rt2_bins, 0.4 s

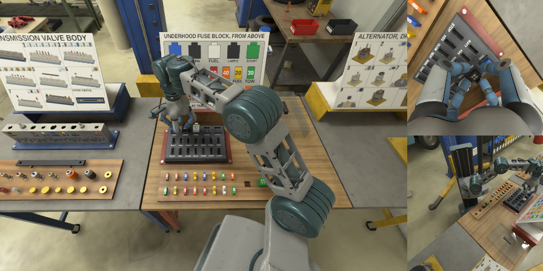R 352 507 114, 1 0 -100, 87 48 1, 36, tips 0 -28 157, 28 0 158, 0 28 158, -30 0 158. Base. Head 29 54. Camera 3 199 675, 51 28 -81, 48 -87 0

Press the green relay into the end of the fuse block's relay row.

0 122 55 129 129 129 130 208 128 130 127 126 128 127 128 126 126 132 128 127 128 128 128 128 128
